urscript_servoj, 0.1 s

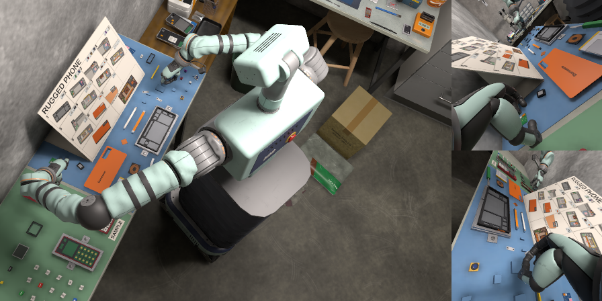R joints 44 29 -52 100 77 -72 7, 413 8 863, 0 0 -100, 25 97 0, 0, tips 14 35 89, 16 43 90, 6 37 56. L joints 18 90 -52 76 -46 58 64, 355 524 852, 1 -1 -100, -54 84 -1, 17, tips 14 -18 91, 14 -59 91, 5 -36 62. Torso joints 296. Base. Camera -190 596 2297, 16 -37 -92, -66 -73 17
servoj([0.7674, 0.5089, -0.9156, 1.7397, 1.3515, -1.2583, 0.1140]) # right
rq_move(255) # right
set_thumb([0.014, 0.035, 0.089]) # right
set_index([0.016, 0.043, 0.090]) # right
set_middle([0.006, 0.037, 0.056]) # right
servoj([0.3223, 1.5629, -0.9012, 1.3312, -0.8065, 1.0054, 1.1160]) # left
rq_move(201) # left
set_thumb([0.014, -0.018, 0.091]) # left
set_index([0.014, -0.059, 0.091]) # left
set_middle([0.005, -0.036, 0.062]) # left
set_torso([0.296])
set_base([0.000, 0.000, 0.0000])

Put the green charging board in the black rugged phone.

servoj([0.7664, 0.5108, -0.9148, 1.7409, 1.3530, -1.2577, 0.1125]) # right
rq_move(254) # right
set_thumb([0.017, 0.048, 0.079]) # right
set_index([0.020, 0.031, 0.080]) # right
set_middle([0.006, 0.037, 0.054]) # right
servoj([0.5250, 1.3670, -0.9748, 1.0252, -1.0058, 1.2376, 0.9898]) # left
rq_move(212) # left
set_thumb([0.014, -0.019, 0.091]) # left
set_index([0.014, -0.059, 0.092]) # left
set_middle([0.005, -0.036, 0.063]) # left
set_base([0.000, 0.000, -0.0004])
